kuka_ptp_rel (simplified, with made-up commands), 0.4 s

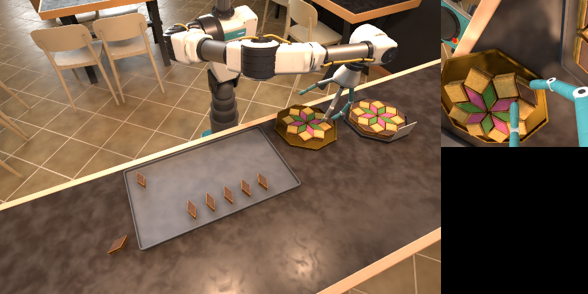R joints 113 -13 -98 66 -77 100 -110, 475 198 35, 2 -24 -97, 99 11 -1, 115, tips 0 -138 177, 31 18 200, -16 10 200. Torso joints 241. Base. Camera 950 -452 721, -59 26 -77, 44 90 -4

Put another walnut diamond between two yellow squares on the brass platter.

PTP_REL {A1 -0.01, A2 0.17, A3 -0.01, A4 0.13, A5 -0.03, A6 -0.02, A7 -0.04}
GRIP(118.7)
SET_index({index_x 2.8, index_y 1.6, index_z -0.1})
